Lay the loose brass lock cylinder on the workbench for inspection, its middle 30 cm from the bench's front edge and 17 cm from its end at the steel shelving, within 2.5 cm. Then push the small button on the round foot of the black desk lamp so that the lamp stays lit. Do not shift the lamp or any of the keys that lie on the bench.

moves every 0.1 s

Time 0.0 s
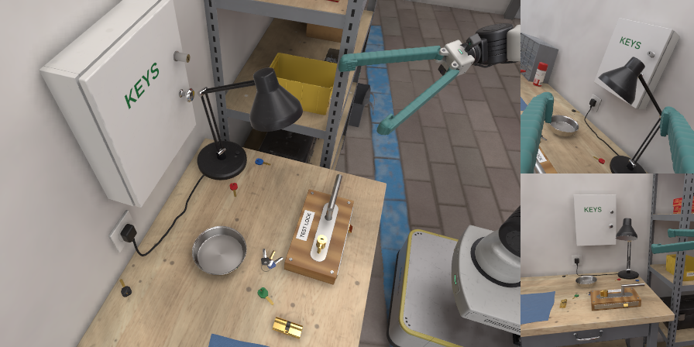C551 R564661446408513464462474589190e737597394

R500500500500500500460
R495505498500499499460
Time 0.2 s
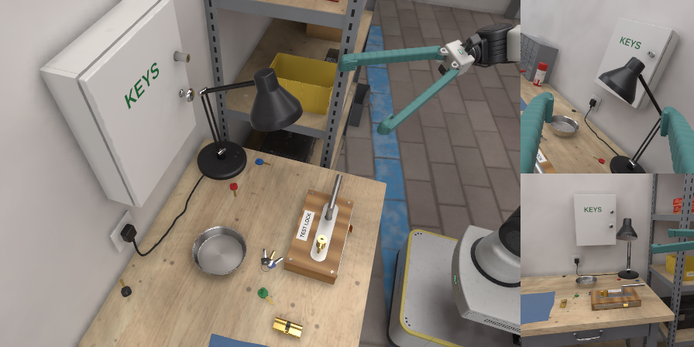C551 R563661446408513464461474589190e737597394

R486513495500498497460
R476523489501496495500
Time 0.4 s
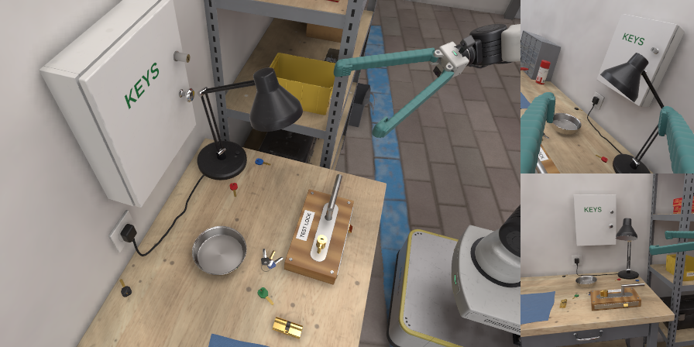C551 R560665444409515462459475588181e735597396

R470530481501493493460
R469534473501492491460
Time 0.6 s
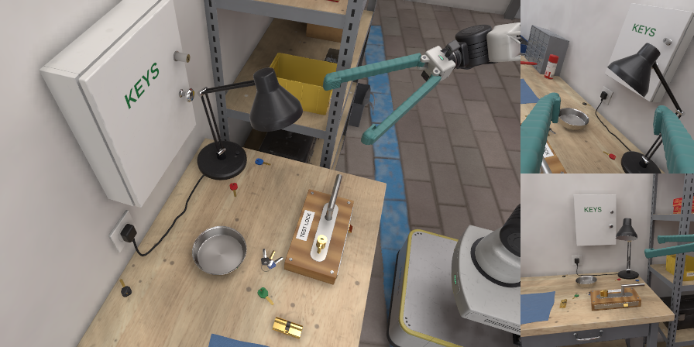C551 R553671440412521457453477585163e731596402

R471533466502492491460
R476529459503491491460
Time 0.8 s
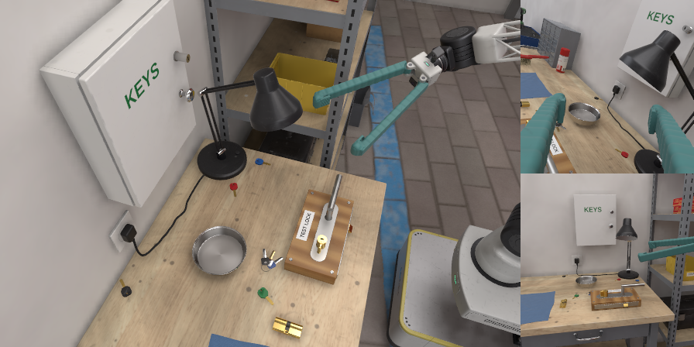C551 R547678432416527453447479582145e726596408

R480528455503491489460
R483524451504491489460
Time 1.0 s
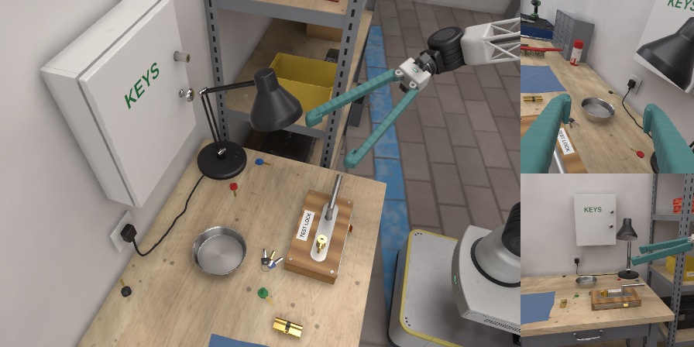C551 R543684423422535448440482578127e723596411

R485522449504490489464
R487522449504490489500
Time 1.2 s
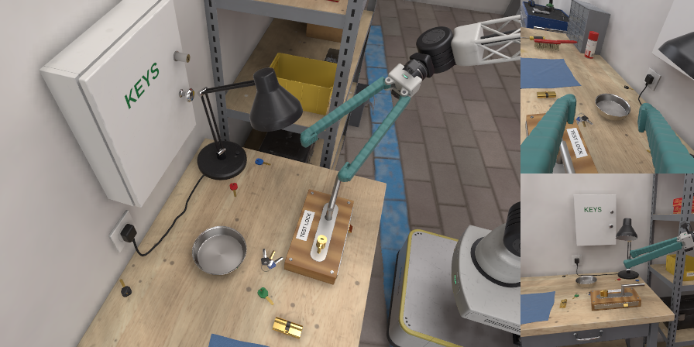C551 R539688412429542444433485573109e720596413

R487522449505490490500
R488521448506490490500
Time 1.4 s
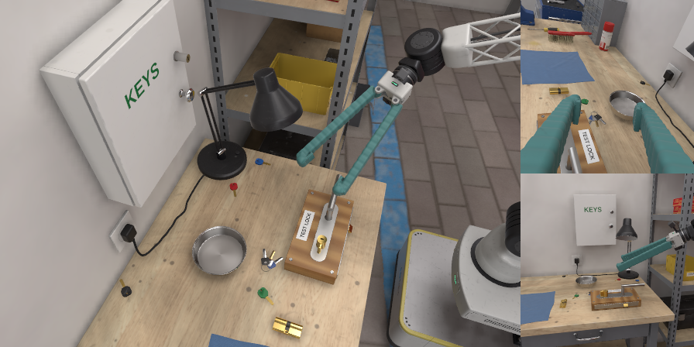C551 R536693401436550441428487568096e715596415

R487521449506490490500
R487520449506490490500
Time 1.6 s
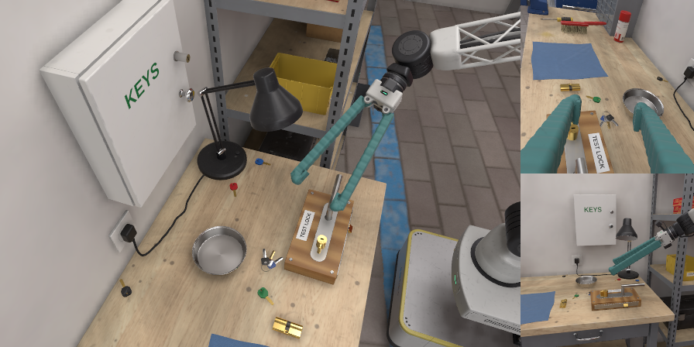C551 R533698391444558440422490562096e710596416

R487520449506490491500
R488520448506490492500
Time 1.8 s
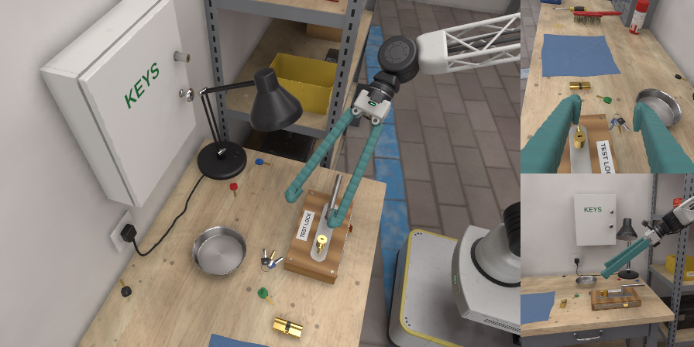C551 R531702380453564440418492556096e702597416

R488520448506491492500
R488521448507491492500
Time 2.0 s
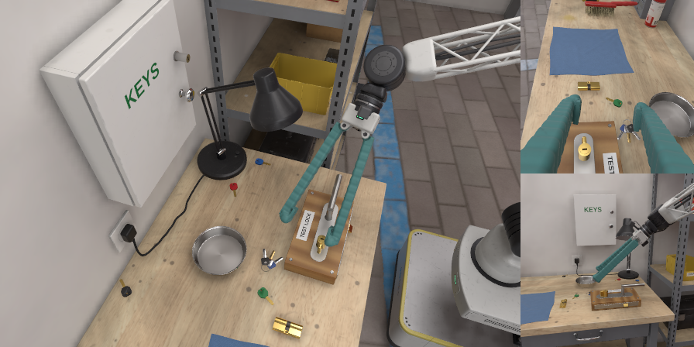C551 R528706369461571441414495550096e694598416

R488521449507491493500
R488522450506492494500
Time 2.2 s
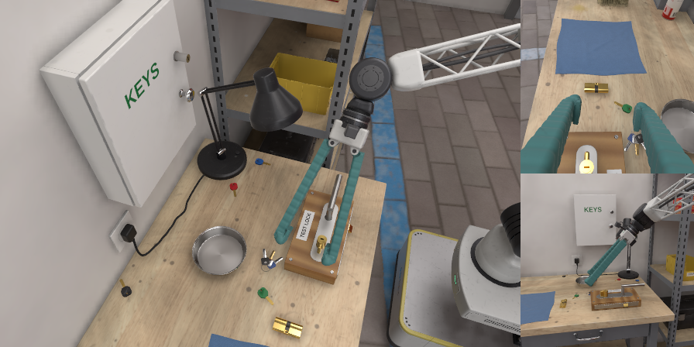C551 R525711358469576443411497545096e685599414

R488522450506493495500
R488524451506493495500
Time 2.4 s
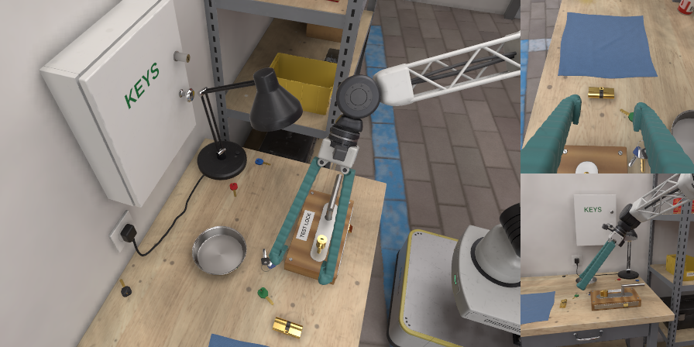C551 R522716348475581446408498540096e676602411

R488526453506493496500
R490526462504495497500
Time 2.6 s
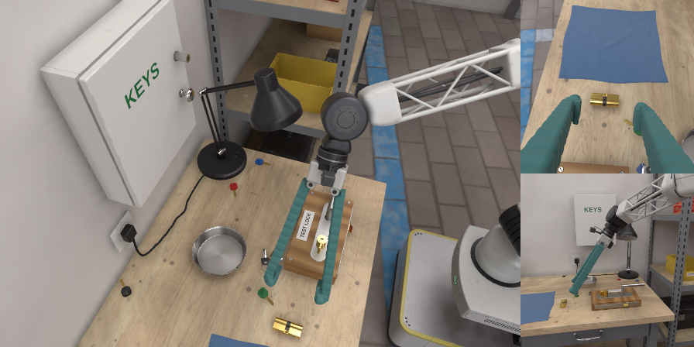C551 R520721338481584450406500535096e667604406

R493522472502496498500
R496514485501498499500
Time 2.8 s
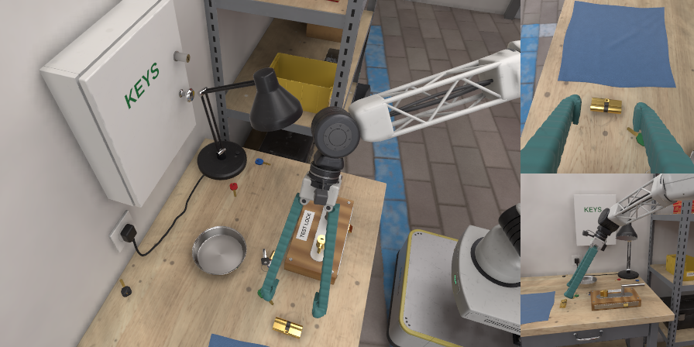C551 R518726333483586451406500533096e661607403

R498506494
R500499500499500501500
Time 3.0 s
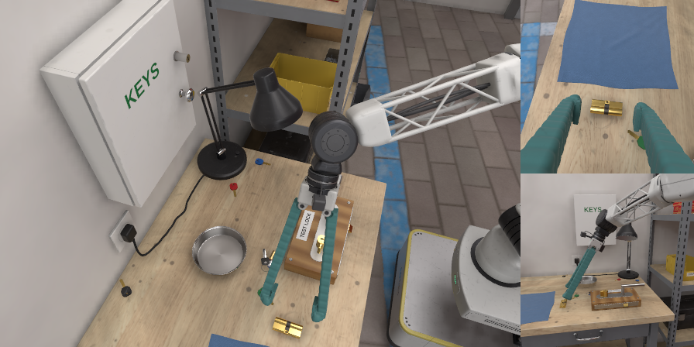C551 R518726332483586451406500533096e659607402

hold
hold
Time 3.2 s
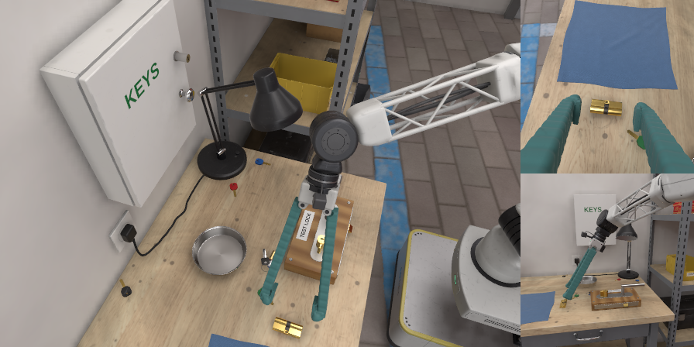C551 R518726333483585451406500533096e660607403

R499506496
R498513491
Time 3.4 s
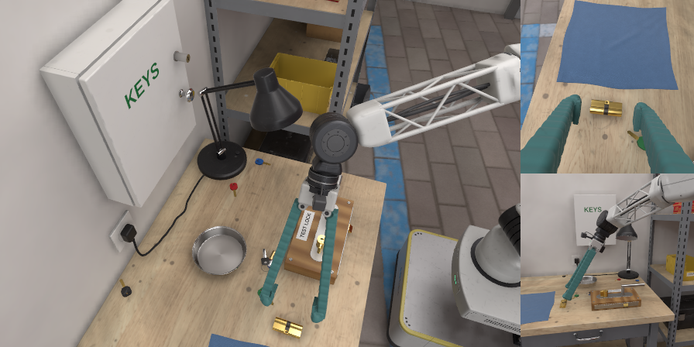C551 R518728331483585451406500533096e660607402

R496521486
R496524484
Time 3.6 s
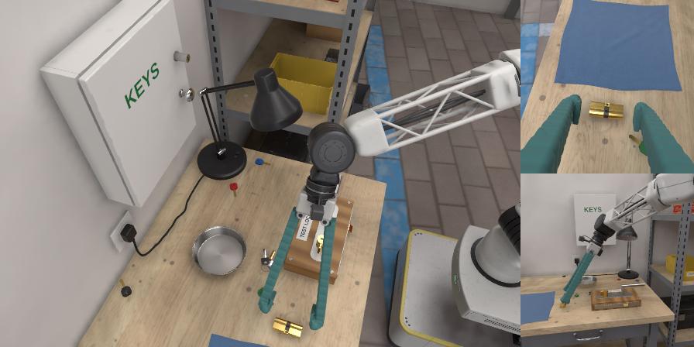C551 R517733328483585451406500533096e658608401

R496522485
R497515489
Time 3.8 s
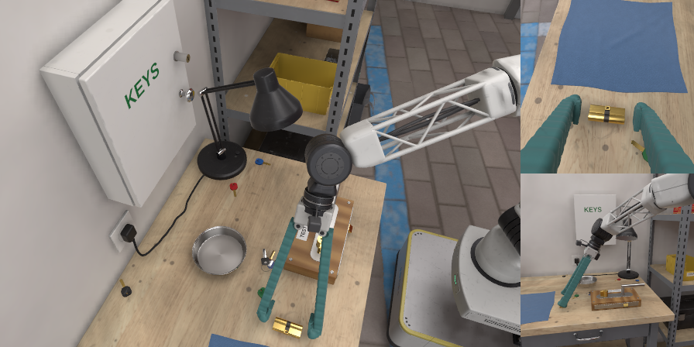C551 R516737325483585451406500533096e655609400

R498511494499500501500
R499509495
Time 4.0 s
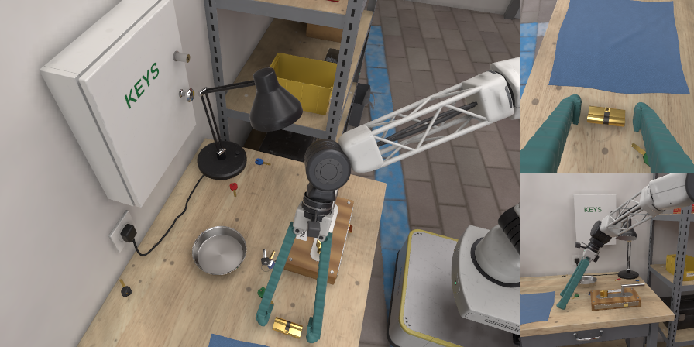C551 R515739324483585450406500533096e654609399

R499505497
hold
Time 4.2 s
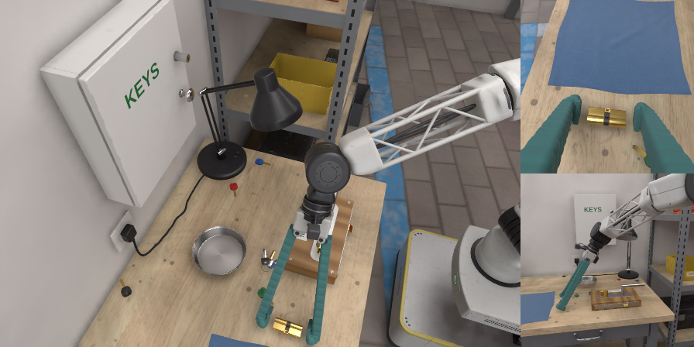C551 R515740323483585450406500533096e654610399

hold
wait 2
R501500501500500500462
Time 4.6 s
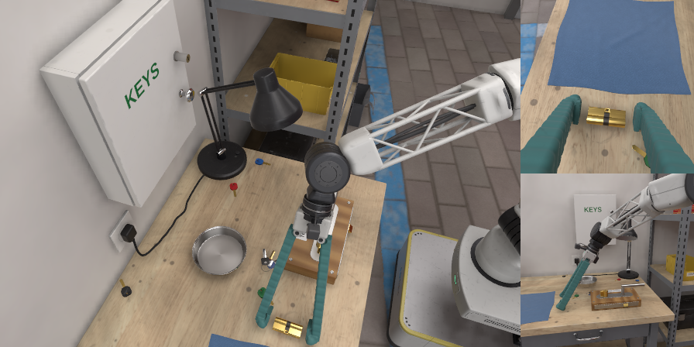C551 R515740324483585450406500533096e653610399

hold
R500499500
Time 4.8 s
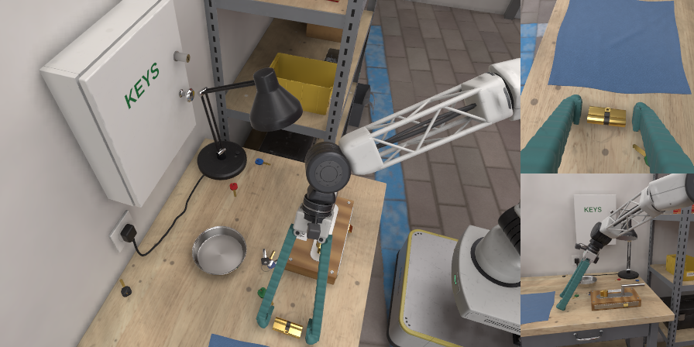C551 R515740324482585450406500533089e654610399

hold
R500500500
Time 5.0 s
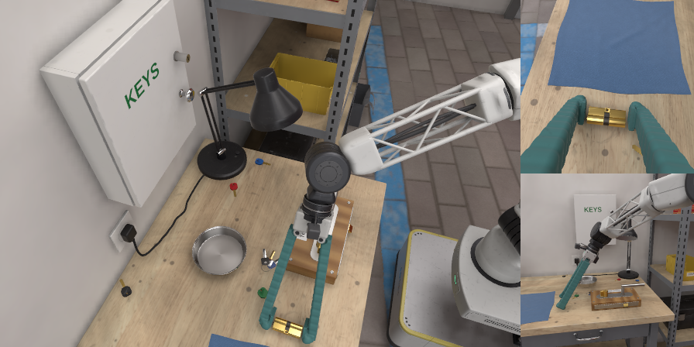C551 R515740324483585450406500533072e654610399

hold
hold
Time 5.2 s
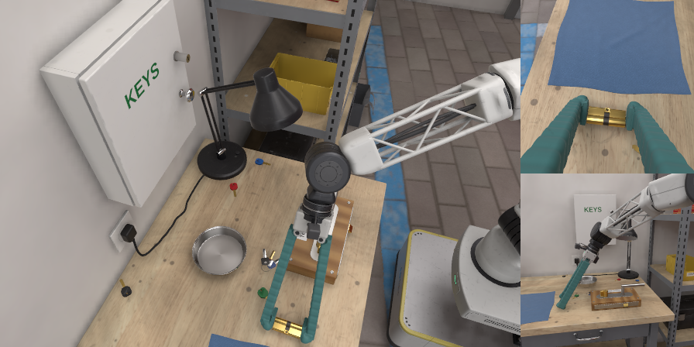C551 R515740324483585450406500533069e654610399

hold
hold
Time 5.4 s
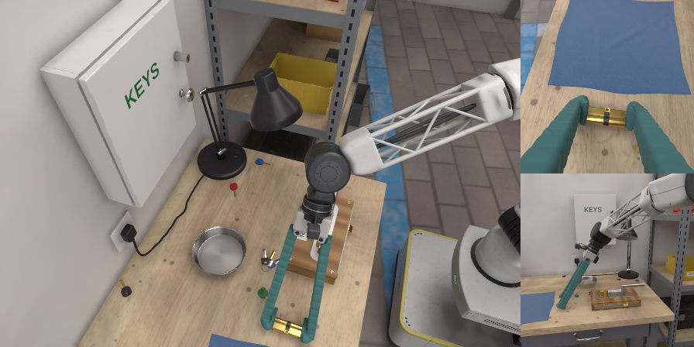C551 R515740324483585450406500533069e654610399

hold
R500498500
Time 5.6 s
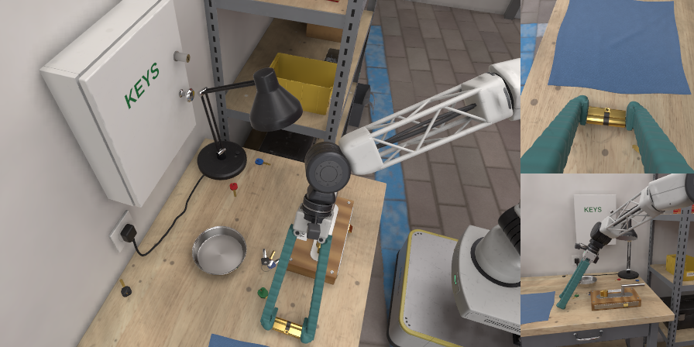C551 R515740324483585450406500533069e654610399

R500489501
R500479502
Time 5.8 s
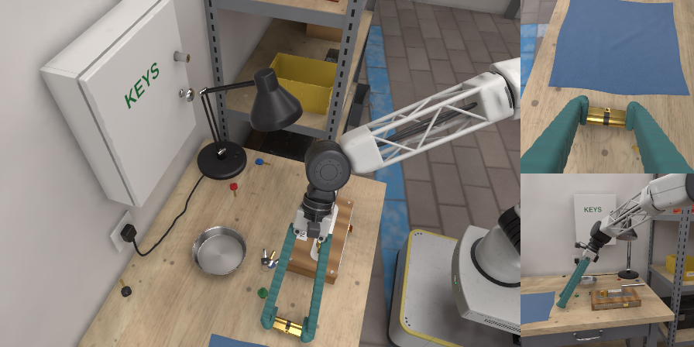C551 R515737324483585450406500533069e654610399

R500474504501500500500
R500477505
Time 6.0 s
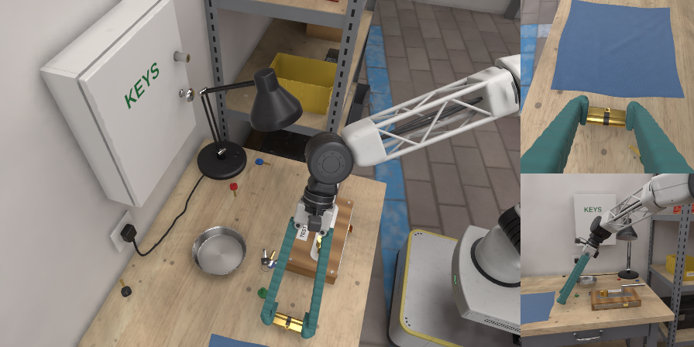C551 R515732325483585451406500533069e655609399

R500485504
R500494502
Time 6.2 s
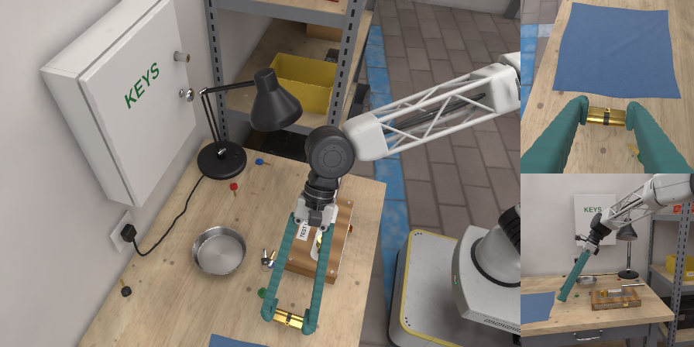C551 R515730325483585451406500533069e656609400

hold
hold
hold
